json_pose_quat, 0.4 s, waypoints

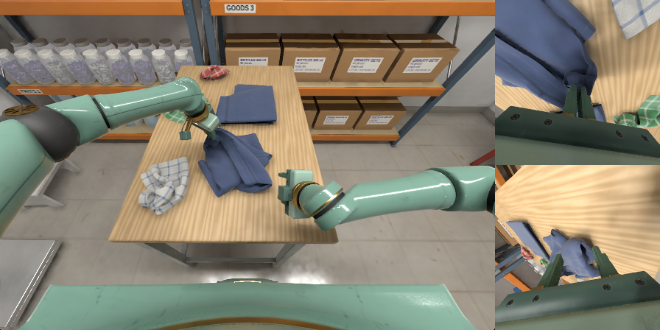R 388 -102 909, 60 21 -77, -79 3 -61, 56. L 604 129 895, 21 -15 -97, 56 83 -1, 5. Base. Head 0 55. Camera 131 0 1384, 57 0 -82, 0 -100 0
{"right": {"position": [0.388, -0.102, 0.909], "rotation": [0.304, -0.678, 0.651, -0.153], "gripper": 0.056}, "left": {"position": [0.604, 0.129, 0.895], "rotation": [0.121, 0.293, 0.948, -0.041], "gripper": 0.005}, "base": [0.000, 0.000, 0.000], "head": [-0.001, 0.959]}

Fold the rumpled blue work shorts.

{"right": {"position": [0.379, -0.071, 0.894], "rotation": [0.340, -0.734, 0.553, -0.200], "gripper": 0.050}, "left": {"position": [0.605, 0.129, 0.895], "rotation": [0.122, 0.294, 0.947, -0.041], "gripper": 0.000}, "head": [0.001, 0.958]}
